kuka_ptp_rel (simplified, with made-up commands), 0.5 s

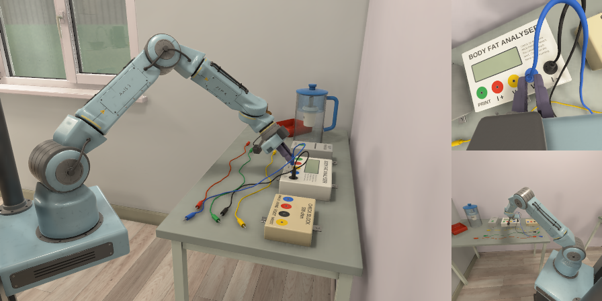R joints -14 47 -31 89 -41 30 78, 698 -167 879, 35 -60 -72, -87 -49 -1, 11. Torso joints 426. Base. Camera -16 -880 1268, 51 78 -35, 84 -55 0

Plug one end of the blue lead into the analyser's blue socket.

PTP_REL {A1 0.08, A2 0.65, A3 -0.21, A4 -0.39, A5 -0.33, A6 0.01, A7 -0.24}
GRIP(0.3)
